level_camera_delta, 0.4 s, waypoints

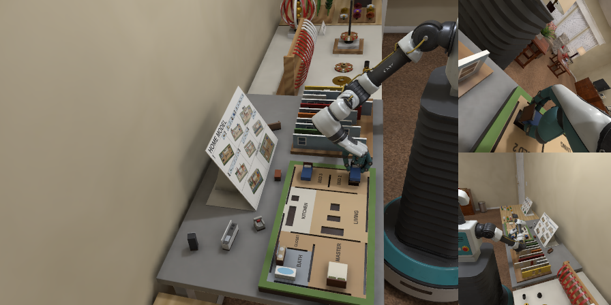R 341 1009 1100, 2 98 -19, 96 -7 -26, 30, tips 16 22 124, 24 68 126, 7 68 125, -10 43 56, -22 42 51. Base. Camera 1078, -7 62 78, 99 12 0

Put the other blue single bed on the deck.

R499513500501501501485t502524493i498487496m499489496r500500501l500500500 B500500500
